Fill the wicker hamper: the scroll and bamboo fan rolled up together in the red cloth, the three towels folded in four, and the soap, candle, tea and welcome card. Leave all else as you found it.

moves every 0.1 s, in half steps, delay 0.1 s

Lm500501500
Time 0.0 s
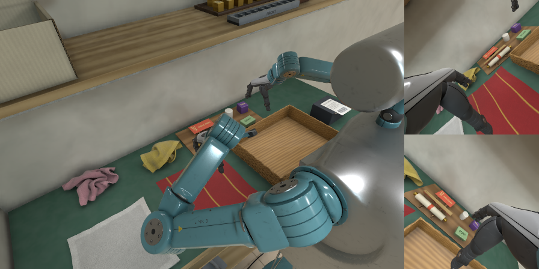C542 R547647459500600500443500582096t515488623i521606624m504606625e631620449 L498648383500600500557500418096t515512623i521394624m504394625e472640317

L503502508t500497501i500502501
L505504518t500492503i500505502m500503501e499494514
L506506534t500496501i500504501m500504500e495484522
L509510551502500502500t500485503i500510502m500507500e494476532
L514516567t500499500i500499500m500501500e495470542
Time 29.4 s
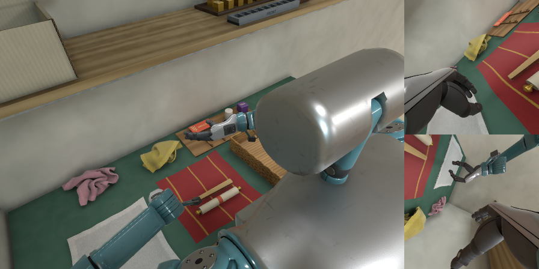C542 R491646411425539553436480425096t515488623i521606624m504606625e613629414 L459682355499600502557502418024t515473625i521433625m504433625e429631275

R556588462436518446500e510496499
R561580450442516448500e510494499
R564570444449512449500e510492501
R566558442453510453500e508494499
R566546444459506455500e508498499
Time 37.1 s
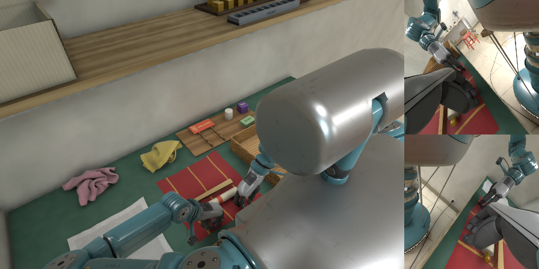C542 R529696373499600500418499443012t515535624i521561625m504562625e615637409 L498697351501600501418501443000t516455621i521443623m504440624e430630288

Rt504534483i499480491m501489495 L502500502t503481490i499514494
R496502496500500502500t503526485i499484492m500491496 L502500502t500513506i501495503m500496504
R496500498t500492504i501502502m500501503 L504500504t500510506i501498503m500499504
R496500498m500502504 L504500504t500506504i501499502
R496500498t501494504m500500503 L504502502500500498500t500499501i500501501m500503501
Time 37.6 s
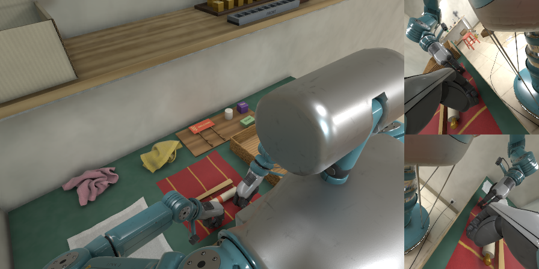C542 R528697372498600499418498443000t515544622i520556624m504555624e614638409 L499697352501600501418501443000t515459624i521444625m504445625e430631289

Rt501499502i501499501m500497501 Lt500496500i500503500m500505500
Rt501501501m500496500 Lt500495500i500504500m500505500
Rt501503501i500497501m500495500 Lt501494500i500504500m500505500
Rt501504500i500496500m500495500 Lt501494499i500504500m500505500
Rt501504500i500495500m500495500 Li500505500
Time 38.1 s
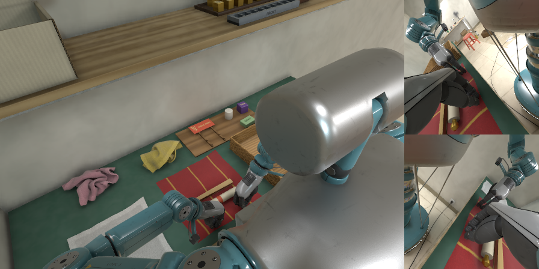C542 R527696372498600499418498443000t514543625i521555626m504551626e614638409 L499696352501600501418502443000t514459626i521448626m504451626e430631289

Ri500494499 Li500506499
Rt501504499i500494499 Lt502484495i499508497m500504497
Rt501507497i500494498m500497498 Lt503470488i498515493m501509495
Rt503522491i498485494m501492496 Lt506457478i497523487m501513492
Rt505535482i497477488m501487493 Lt506457477i497524486
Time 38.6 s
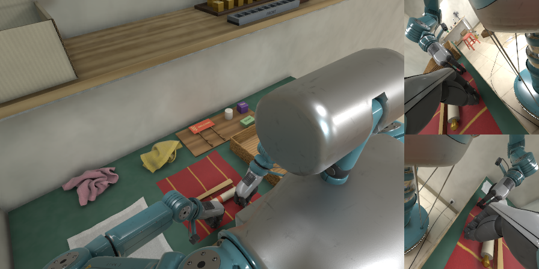C542 R527696372498600499418498443000t514543625i521551626m504548626e614638409 L499696352501600501418502443000t514456625i522450625m505453625e430631289

Rt506539478i498475486m501486492
Lt506461478
R500502500 L500502502
R498500500 L498498502
R498494502 L498494502
R498486504 L498486502
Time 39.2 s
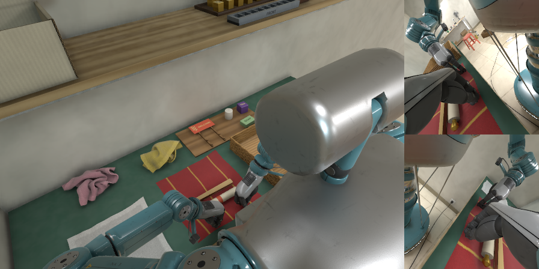C542 R527696372498600499418498443000t514546624i521550625m504546625e614638409 L499696352501600501418502443000t514453624i522450625m505454625e430631289

R498480504 L498482504
R496480504 L496480504
R496482504 L496482504t501501500i499500500m499497500
R498482504t501497500i500501500m500504500 L496482504t501504500m499496500
R498482504 L498482504
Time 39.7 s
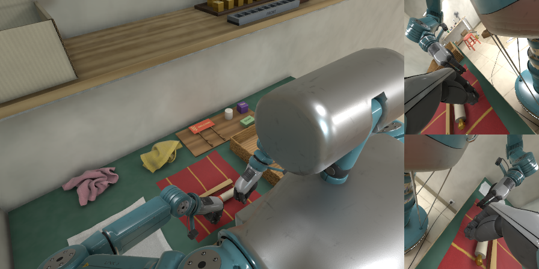C542 R527691373498600499418498443000t514546624i521550625m504546625e614636410 L498692353502600501418502443000t514454625i521447626m504453625e430629289

R498486502t501501499i500497499m500502499 L498486502t501494497i499507497m500500499
R498492502t504527487i498480491m500492495 Lt502486494i499512495m500503498
Rt504528486 L500498500t502488495i499510496m500502499
Rt503517493i499487495m501496498 Lt501494497i500506498m500500501
Rt502505498i500495498m501500500 Lt501500499i500502499m500498501
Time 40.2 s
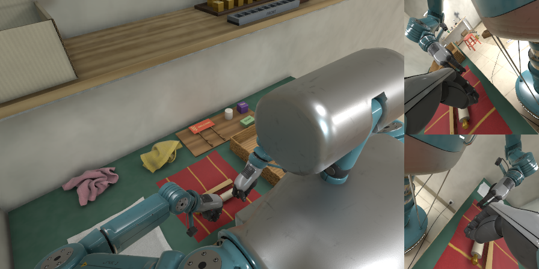C542 R526689373498600499418498443000t513547623i522551626m503548624e614635411 L498689354502600501418502443000t514455623i521448626m504452624e429627289

Rt501499500i500498499m501502501 Lt500500499
Rt500498500i499499500 Lt500499499
Rt500500499
hold
Li500502500
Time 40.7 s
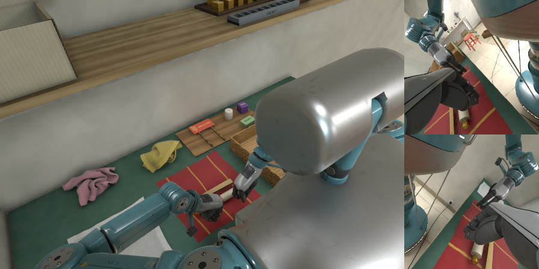C542 R526689373498600499418498443000t514544623i522552626m504550625e614635411 L498689354502600501418502443000t515456623i522448625m504451624e429627289

Ri500498499
R502500500500502500500t500500499i500500499m500502501 L498500500500498500500t500501500i500501500m499497501
R502500502500506500500t500496500i500503500m500504501 L496500500500494500500t500505500i500497500m499495501
R504502504500510500500t500491501i501508501m499509501 L496502498500490500500t500509500i500492500m500491501
R505502508500514500500t500493501i500505500m500506500 L494502496500486500500t500506500i500495500m500495500
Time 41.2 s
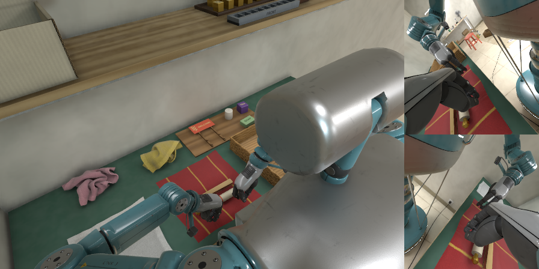C542 R527689374498600499416498446000t514542623i523553626m504552626e614635411 L498689354502600501419502441000t514459623i522447626m503447625e429628289

R507504510500518500500t500491501i499508500m500509500 L490504495500482500500t500508501i500492500m501492500
R509504509500520500500t500497501i499503500m500503500 L490504495500480502500t500504501i500496500m500496500
R509504509500522498500t500493500i499507500m500507500 L490504495500478502500t500508501i500492500m500492500
R509504509500522498500t501497500i500502500m500502500 L490504495500478500500t501503500i500497500m500497500
R509504509500522500500t501493500i500507500m500507500 L490502495500478500500t501507500i499493500m500493500
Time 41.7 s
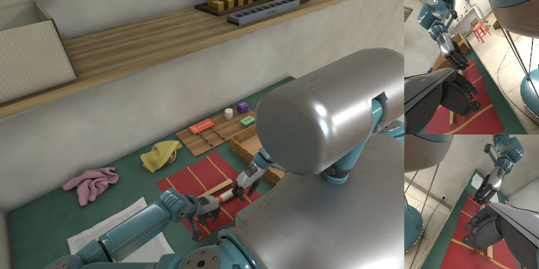C542 R529690376499600499408499461016t514531624i522562626m504562625e618636409 L495690352500600501431501428017t514469624i522436626m503437625e429629284

R509502509500522500500t501499501i499501500m501502500 L490502495498478500500t501502500i499499500m501498500
R509504509500522500500t500494500i499506499m501506499 L488504497498478500500t500506500i499494499m501493500
R509504509502520500500t500499500i499501499m500501500 L488504497500478500500t500502500i500499499m500498500
R509504509502520498500t500493500i500507500m500506500 L490504495500480502500t500507500i500493500m500493500
R509502509500520498500t500498500i500502500m500502500 L490504495500480502500t500503500i500498500m500498500
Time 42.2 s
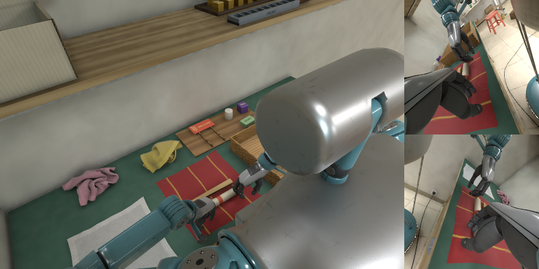C542 R531691379499600500402499482028t515525624i521568625m504568625e624638406 L492691351500600500448500414030t515476624i521431625m504430625e430632278

R509502509500520500500t500493500i500507500m500507500 L492504497500482500500t500507500i500493500m500493500
R507502510500516500500t500499500i500501500m500502500 L492502497500484500500t500502500i500498500m500498500
R504504506500512500500t500493500i500506500m500506500 L494500496500488500500t500507500i500493500m500493500
R502502502500508500500t500492500i500507500m500507500 L496502498500492500500t500506500i500494500m500494500
hold
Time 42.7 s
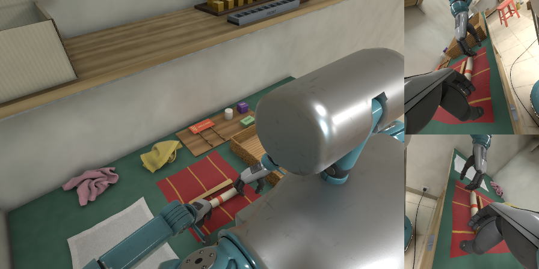C542 R533692381500600500400500495044t515517624i521576625m504576625e626639405 L490692350500600500460500408046t515484624i521422625m504422625e430634275

Ri500504500 L500500500
hold
R500500500
hold
R500502500 L500502500
R500506500 L500504500
R500510500 L500508500
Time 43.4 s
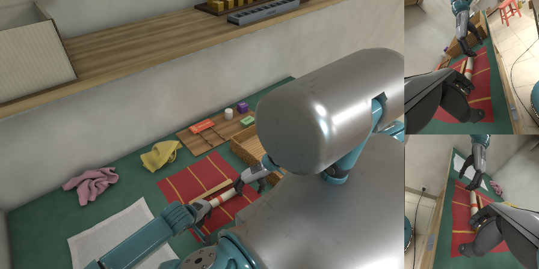C542 R533692381500600500400500495052t515513624i521580625m504580625e626639405 L490692350500600500460500408051t515486624i521420625m504419625e431634275

R500512500 L500512500
R500514500 L500514500
R500514500 L500512500
R500514500 L500512500e500500504
R500514500 L500512500
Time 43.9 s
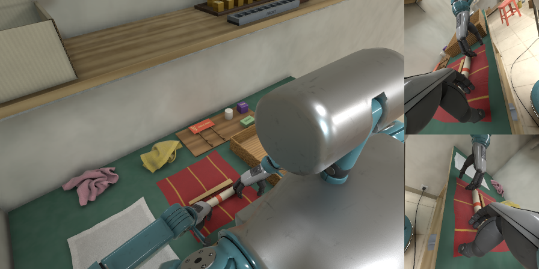C542 R533696381500600500400500495052t515513624i521580625m504580625e626640404 L490695350500600500460500408051t515486624i521420625m504419625e431635275

R500512500 L500510500
R500508500
L500504500
Rt501501500m500501500
hold
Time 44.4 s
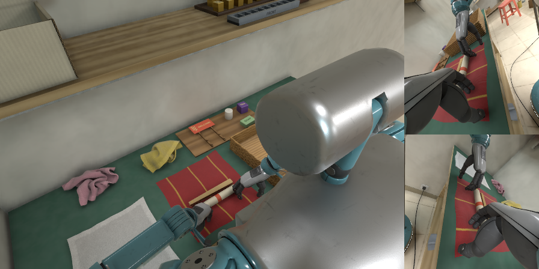C542 R533696381500600500400500495052t514513624i521580625m504580625e626641403 L490697350500600500460500408051t515486624i521420625m504420625e431635275

hold
Rt501502500 Lt501499500
R500506500t501503500i500498500m500498500 L500500502t501498500i500502500m500502500
R498506500t501510499i500494499 Lt501491500i500505500m500503500
R496506500t502521497i500487498m500494499 L502500504t501482498i500511499m500506499
Rt503535492i500480496m500489498 Lt502471493i499518497m500510498
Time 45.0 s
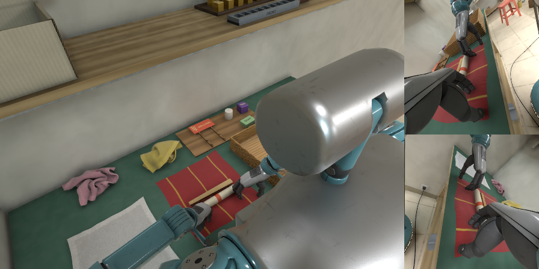C542 R532697381500600500400500495044t515517624i521574625m504578625e625641404 L490696350500600500460500408040t515480624i521425625m504423625e431635276

R496506500t503535490i499481495m500487497 L500502504t502473493i499517497m500510498
Rt502521494i499487497m500489498 L500502504t499512502i500494501m500499501
R500502500t500504500i500496500 Lt498521505i501488503m500496502
R500500500t500495503i500501501m500498501 L502500502t498523505i501488502
R496500500t499486505i501507502m500503502 L502500504t500508501i501495501m500499501
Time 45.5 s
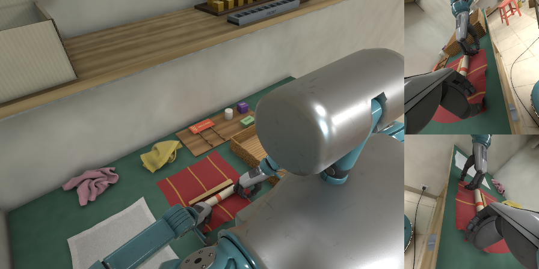C542 R532697381500600500400500495003t517544619i520559622m504565623e625641403 L491697351500600500460500408036t515479624i521428625m504427625e431636277

Rt499477506i501513503m500508503
R496502500t499484504i501510503m500505503 Lt500499500i500501500m500502500
Rt499484502i500511502m500507502 L500502502t500499500
R498504500t499488502i500507502m500504502 L500502504t500497500i500502500m500502500
Rt499488501i500507501m500505501 L500502504t501489498i500506499m500503499
